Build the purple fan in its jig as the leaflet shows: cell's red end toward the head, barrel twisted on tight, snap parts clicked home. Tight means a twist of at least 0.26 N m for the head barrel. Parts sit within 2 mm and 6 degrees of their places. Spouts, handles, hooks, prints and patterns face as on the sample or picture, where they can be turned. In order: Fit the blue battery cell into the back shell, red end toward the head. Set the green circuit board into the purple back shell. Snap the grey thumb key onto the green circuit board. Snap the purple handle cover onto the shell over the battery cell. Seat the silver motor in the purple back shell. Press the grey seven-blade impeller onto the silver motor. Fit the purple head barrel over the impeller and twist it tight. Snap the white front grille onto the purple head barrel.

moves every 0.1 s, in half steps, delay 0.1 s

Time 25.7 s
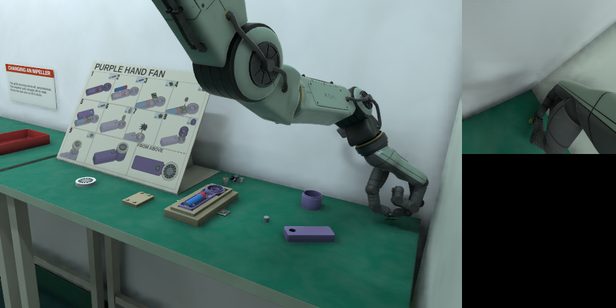C517 R592587432498599487599500487000t523541628i525567630m508553579r487550571e503507382

R441502488500526500500m500501498r500501498
R451510490498524500500r500501498
R471522493498516502500t501506498i501494498
R490528500m500500499
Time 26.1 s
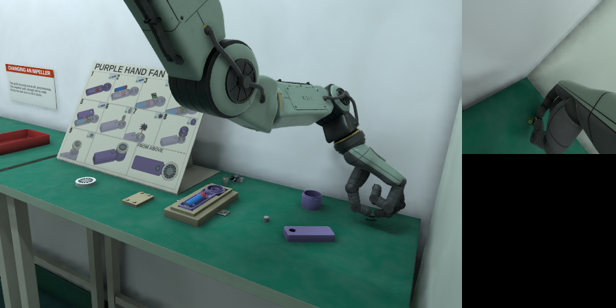C517 R581587429496599487595499469000t522542628i525567630m508554577r487551568e496512380

R498524502
R500516500
hold
hold
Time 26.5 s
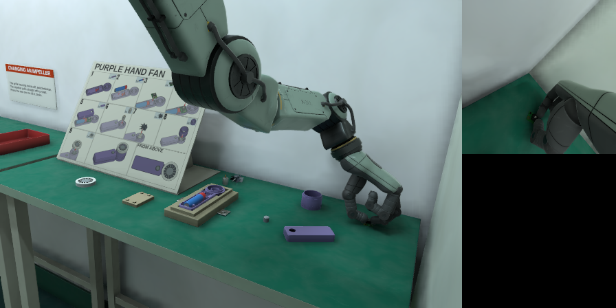C517 R580591429496599487595500468000t522542629i525566630m508554576r487551568e497511382

hold
R500504500t501505498i501496499
R500500500t500502499i500499499
Rt500499500i500501500
